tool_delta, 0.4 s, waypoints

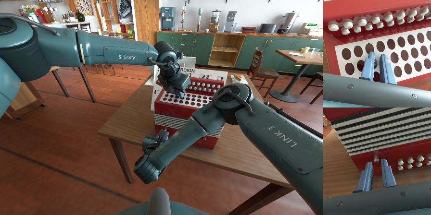R 10 434 359, 26 34 91, 96 0 -28, 18. L 77 274 446, 34 86 39, 75 1 -66, 12. Base. Head -1 38. Camera 520, 0 61 79, 100 0 0

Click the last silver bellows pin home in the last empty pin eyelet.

R503499505500516500482 L492499517500497500499 B500500500
